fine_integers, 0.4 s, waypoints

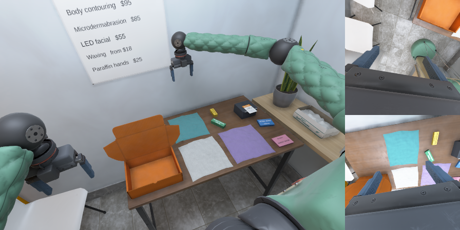R 909 -27 394, 0 0 -100, 0 -100 0, 110. L 425 565 433, 0 0 -100, 0 -100 0, 110. Base. Camera 63 329 856, 74 -22 -64, -38 -92 -12
90909,-2650,39357,-31414,-6,47,11000,42532,56481,43265,-31414,-9,61,11000,0,0,0

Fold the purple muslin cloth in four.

90648,-2759,39557,-31427,0,11,11000,42271,56372,43465,-31417,-5,18,11000,-241,-554,4
